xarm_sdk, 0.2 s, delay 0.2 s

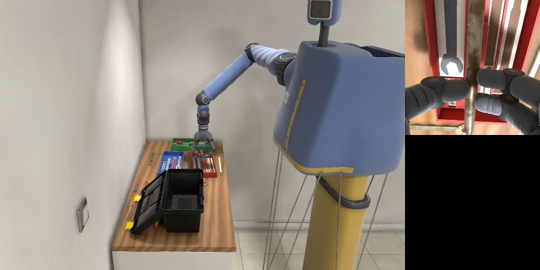R 414 -636 80, 1 16 -99, -100 6 0, 6, tips 0 -15 158, 15 13 160, -15 13 160. Base. Camera 718 1294 1061, -14 -91 -39, -99 15 1
arm.set_servo_cartesian([413.6, -635.7, 80.2, -179.9, 9.4, -93.7])
arm.set_gripper_position(35)
arm.move_thumb(0.0, -15.4, 158.4)
arm.move_index(15.2, 13.4, 159.8)
arm.move_middle(-15.2, 13.4, 159.8)
base.move(0.0, 0.0, 0.0)

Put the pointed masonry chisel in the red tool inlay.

arm.set_servo_cartesian([414.2, -635.7, 65.9, -179.9, 13.9, -93.6])
arm.set_gripper_position(0)
arm.move_thumb(0.0, -0.6, 148.8)
arm.move_index(15.2, 0.5, 151.9)
arm.move_middle(-15.2, 2.2, 153.5)
